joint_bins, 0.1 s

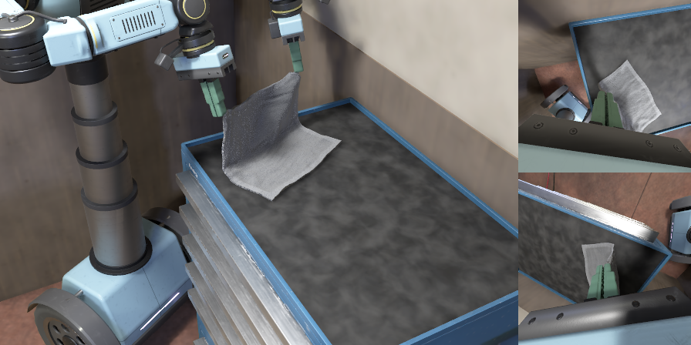R joints 93 30 -89 101 -105 86 -22, 507 -105 160, 32 -1 -95, -94 -6 -32, 2. L joints 103 28 -103 88 -90 80 -84, 539 141 161, 21 5 -98, 60 -80 9, 2. Torso joints 391. Camera 1172 -936 797, -45 66 -60, 83 56 0

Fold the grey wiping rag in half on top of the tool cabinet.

125 129 127 130 126 126 133 8 125 128 127 127 129 128 127 9 128
